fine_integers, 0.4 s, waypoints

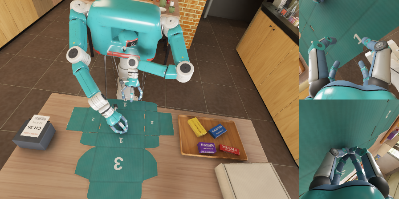R 598 94 869, 21 64 -74, 57 54 62, 5, tips 0 -9 123, 9 0 123, 0 9 123, -9 0 123. L 386 99 894, 53 5 -85, 10 -100 0, 81, tips 0 47 123, 47 0 123, 0 -47 123, -47 0 123. Base. Camera 1035 166 1636, -66 5 -75, -8 99 13
59792,9394,86885,-9909,-27372,-11145,466,0,-863,12289,902,0,12297,0,943,12346,-903,0,12297,38564,9862,89392,-29961,-1447,-8556,8081,0,4721,12319,4718,0,12315,0,-4700,12315,-4707,0,12315,0,0,0

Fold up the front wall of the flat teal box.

59803,9403,85762,-9922,-27396,-11120,525,0,-987,12347,926,0,12308,0,936,12345,-926,0,12309,38786,9788,87210,-29706,-1459,-9403,8095,0,4717,12328,4750,0,12316,0,-4736,12316,-4740,0,12316,-21,0,0
